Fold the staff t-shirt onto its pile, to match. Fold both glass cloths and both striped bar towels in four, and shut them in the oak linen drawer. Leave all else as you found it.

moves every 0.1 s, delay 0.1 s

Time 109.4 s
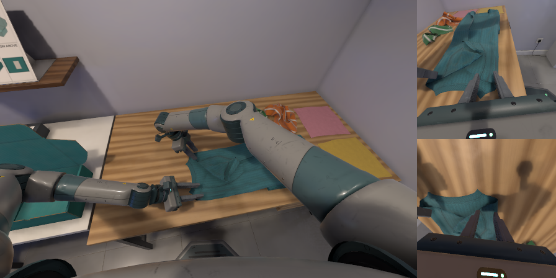C552 R484686369542591499503500600040e524587333 L491685320576559528535500406043e367603293 E497552

R502513499 L502514499
R501513499 L501514499e504508497
R501513499 L500513499e504508497
R501512499 L500512500e504507497
R501510498 L501509499e503506497
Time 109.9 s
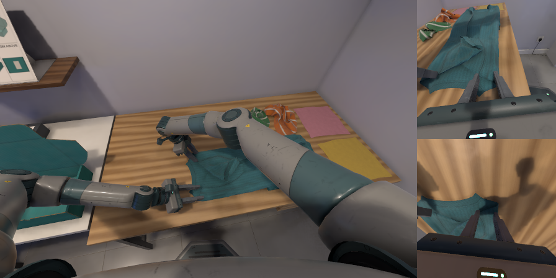C552 R484692369542591499503500600040e521591330 L491691320576559528534500406043e369607291 E497552

R501506499 L501506499e502505498
R501503499 L501504499500500500497e501503500
Le501502501
hold
hold
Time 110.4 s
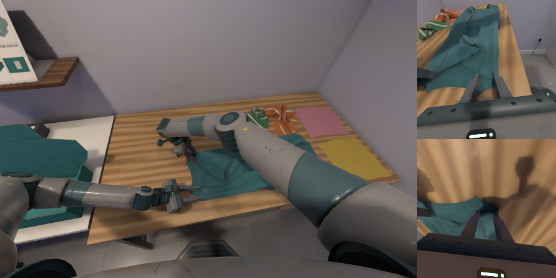C552 R484693369542591500503499600040e520592330 L491692320576558527534499406040e369608291 E497552

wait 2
R501502498499500501497 L500503500501500501497
R501502498499500501491 L500503501501500502492
R501502497 L499503502
R502502496499500500495 L499503503500499502494
R502502495 L498503503
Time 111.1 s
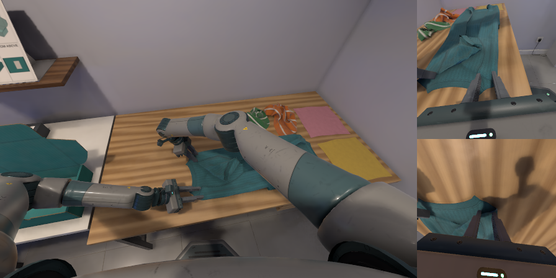C552 R484693369542591500503499600026e520592330 L491692321576558527534499406027e369608291 E497552

R502502495499500500495 L498503503500499501494
R502502495 L498503503
R502502495499500500494 L499503503501500501495
R501502495 L499503503
R501502495499500501494 L498503503501500502494
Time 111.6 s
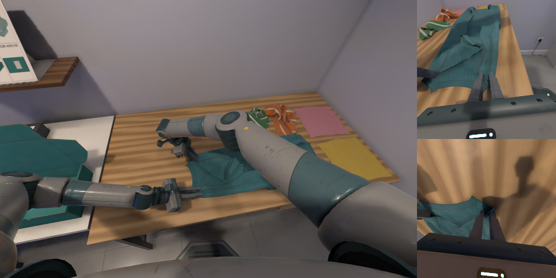C552 R484693368542591500503499600016e521592330 L491692322577558527534499406017e369608291 E497552

R501502495 L498503503
R502502495499500501497 L498503503500499502496
R502502495
R501502495499500500495 L498503502
R501502495 L498503502
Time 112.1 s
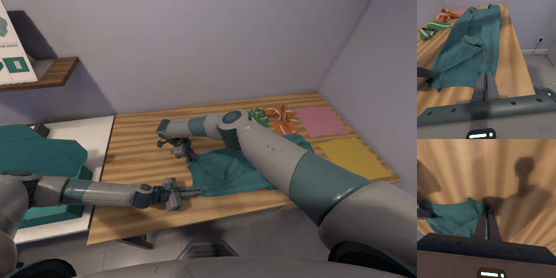C552 R484693367542591500503499600003e522592331 L491692322576558528534499406006e369607292 E497552

R501502495 L498503503
hold
hold
hold
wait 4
R502500497500500501500 L500501500
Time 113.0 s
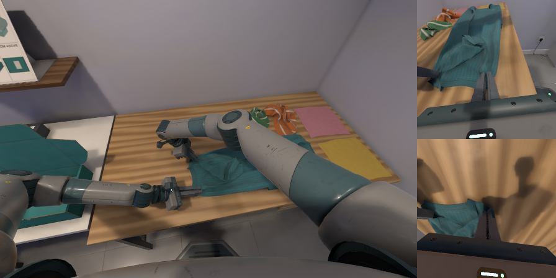C552 R484693367542591500503499600003e522592331 L490692323576559528535499406006e369607292 E497552

R503497497499500502500 L501499500500500502500
R504493498499500504500 L503495501500500504495
R505488499499500505500 L504490500500500505500
R505484499499500506500 L506485500499500505500
R506481499499500506500 L506483499499500505500
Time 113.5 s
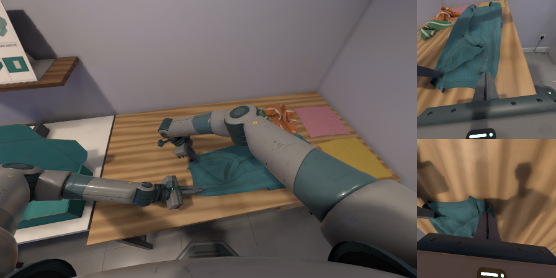C552 R485690366537593499502500600003e530589334 L491689323573562528535501406003e370603297 E497552

R506482499499501506500 L506483499499500505500
R506483500499500506500 L505485499499500505500e508480522
R504487500499500505500 L504489500e508484518
R503490499499500503500 L503492500500500502500
R502495499 L501496499
